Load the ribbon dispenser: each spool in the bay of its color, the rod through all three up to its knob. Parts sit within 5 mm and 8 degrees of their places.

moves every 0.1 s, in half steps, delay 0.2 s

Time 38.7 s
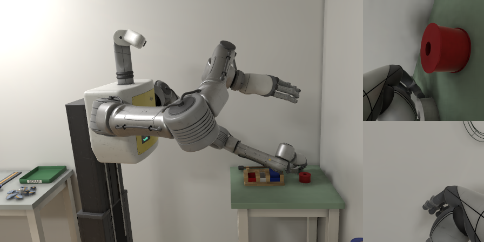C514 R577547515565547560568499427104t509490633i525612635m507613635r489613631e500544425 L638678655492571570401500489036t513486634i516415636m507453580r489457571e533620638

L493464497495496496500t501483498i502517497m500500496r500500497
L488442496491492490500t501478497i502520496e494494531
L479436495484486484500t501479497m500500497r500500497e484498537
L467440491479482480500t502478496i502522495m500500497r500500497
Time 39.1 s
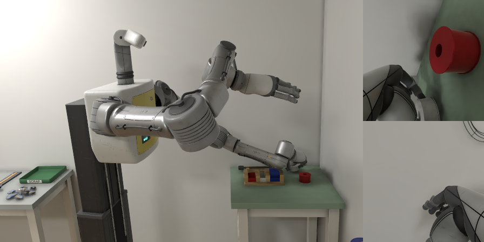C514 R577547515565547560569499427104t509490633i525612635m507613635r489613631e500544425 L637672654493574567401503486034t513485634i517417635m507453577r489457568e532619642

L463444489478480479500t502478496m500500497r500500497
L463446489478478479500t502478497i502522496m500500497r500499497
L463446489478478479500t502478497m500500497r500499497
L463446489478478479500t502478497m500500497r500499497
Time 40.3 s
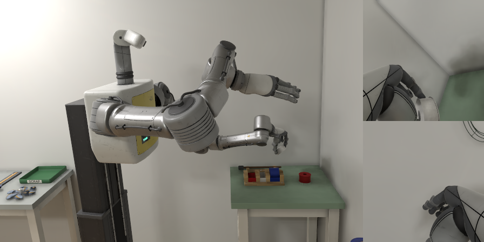C514 R577547515565547560569499427104t509490633i525612635m507613635r489613631e500544425 L616644646517596523426528438034t513485634i517417636m507452568r489453560e511631652

L462492487478480479500t502478496
L463498489478480479500t502478496
L463504489478480479500t502478496
L462510487478480479500t502478496
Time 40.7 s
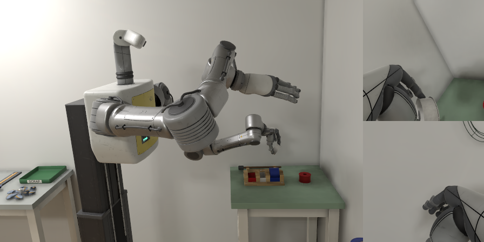C514 R577547515565547560568499427104t509490633i525612635m507613635r489613631e500544425 L609642643530595511442527423034t513485634i517417636m507452568r489453560e503638647

L462516487478480479500t502478496e453528474
L462520487478480479500t502478496e450528473
L463524489477480477500t502478496
L462526487477480477500t502478496
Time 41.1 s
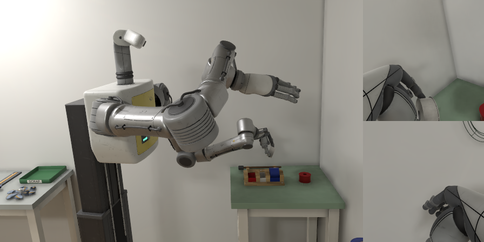C514 R577547515565547560568499427104t509490633i525612635m507613635r489613631e500544425 L602645640544590500458521412034t513485634i517417636m507452568r489453560e493644641

L462528487478480479500t502478496
L462528487478480479500t502478496
L464526486478482479500t502478497e445518465
L465526487478482479500t502478497e448510484
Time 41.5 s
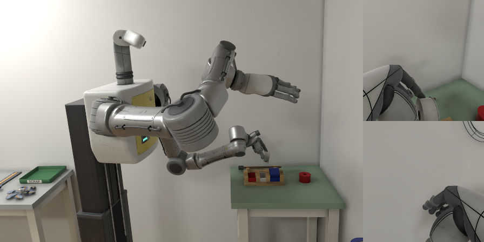C514 R577547515565547560568499427104t509490633i525612635m507613635r489613631e500545425 L595651637559581494475511404034t513485634i517417636m507452568r489453560e480650632

L472530490483484482500t502478496e458504502
L479528495488490489500t502478496e469502501
L489518495494496494500t502478496e486502497
Lt502478496
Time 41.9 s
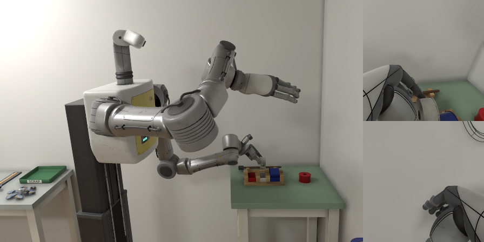C514 R577547515565547560568499427104t509490633i525612635m507613635r489613631e500545425 L589657635569571491486501401034t513485634i517417636m507452568r489453560e470652631

Lt502478496
L498498501t502478496
Lt502478496
Lt502478496
L498498501t502478496
L499498503t502478496
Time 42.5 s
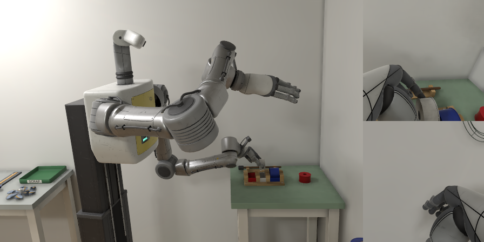C514 R577547515565547560568499427104t509490633i525612635m507613635r489613631e500545425 L589658635570571491487500401034t513485634i517417636m507452568r489453560e469652631

Lt502478496
Lt502478497
L497498499t502478497
Lt502478496
L497502499t502478496
L499512498499500503500t502478496
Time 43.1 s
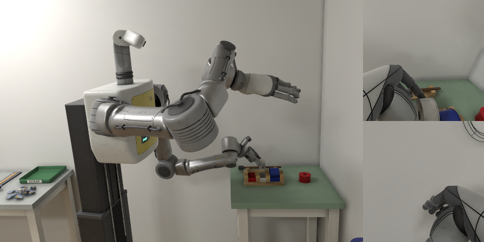C514 R577547515565547560568499427104t509490633i525612635m507613635r489613631e500545425 L589658635570571491487500401034t513485634i517417636m507452568r489453560e469652631

L500522500501498504500t502478496
L498526501t502478496
L497528499t502478496
L497528499t502478496
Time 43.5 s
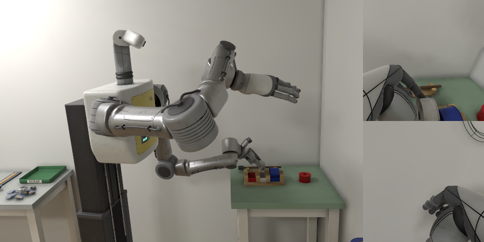C514 R577547515565547560568499427104t509490633i525612635m507613635r489613631e500545425 L589661635569572491487500401034t513485634i517417636m507452568r489453560e469652630

L498528501t502478496
L498528501t502478496e498500504
L497520499t502478496
L497510499t502478497
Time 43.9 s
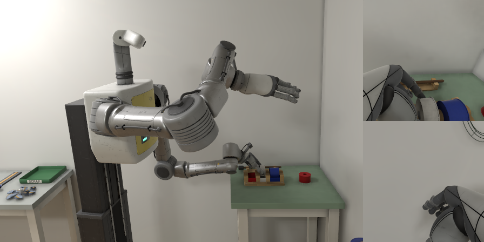C514 R577547515565547560568499427104t509490633i525612635m507613635r489613631e500545425 L589668635569572491487500401034t513485634i517417636m507452568r489453560e467652630

Lt502478497
Lt502478496
Lt502478496
Lt502478496
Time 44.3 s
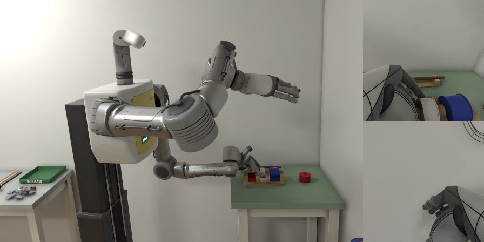C514 R577547515565547560568499427104t509490633i525612635m507613635r489613631e500545425 L589670635569572491487500401034t513485634i517417636m507452568r489453560e467652630

Lt502483498i501516497
Lt500494500i500506500
Lt500501500i500499500
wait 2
Lt500501500i500499500
L498494501t500502500i500498500
L498468501501502502500t499506500i500493500m500501503r500501503
L502442499504504502500t499508500i500490500m500501506r500501505
L512440497512510507500t499506500m500500506r500501506e537492519
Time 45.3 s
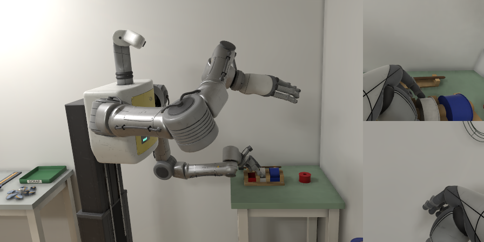C514 R577547515565547560568499427104t509490633i525612635m507613635r489613631e500545425 L589669635568572491487500401039t512488634i517414636m507452568r489453560e467652630

L522452493522516512500t500502500m500500507r500501506e547488531
L528466491526522514500i499499500m500500506r500502505
L528476491526522514500t500499500r500502504
L528478491528522513500m500500502
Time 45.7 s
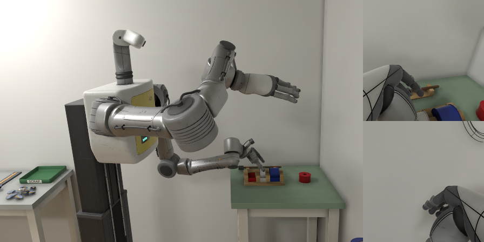C514 R577547515565547560568499427104t509490633i525612635m507613635r489613631e500545425 L592658634563577494478510403050t511495634i517405636m507453577r489455568e476650635

L526478492529522514500m500500501
L527480489527524515500r500500501
L527480489526524514500
L527480489528522513500
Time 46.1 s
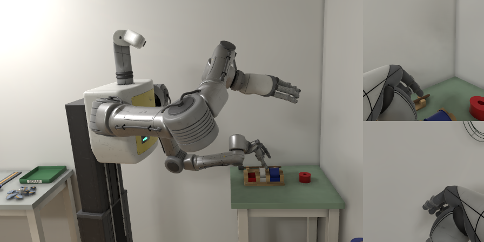C514 R577547515565547560568499427104t509490633i525612635m507613635r489613631e500545425 L598654632554584501460527412049t511494634i516404636m507453580r489456571e484647641

L527482489528522513500
L527484489526522514500e545476527
L527484489526522514500
L527488489526522514500
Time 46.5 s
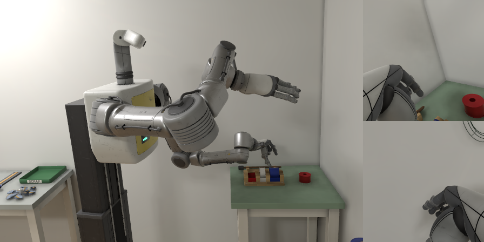C514 R577547515565547560568499427104t509490633i525612635m507613635r489613631e500545425 L604651630546588511443539427049t511494634i516404636m507453580r489456571e493642646

L527490489527524515500
L527494489527524515500
L524496489528522513500
L525498488528522513500
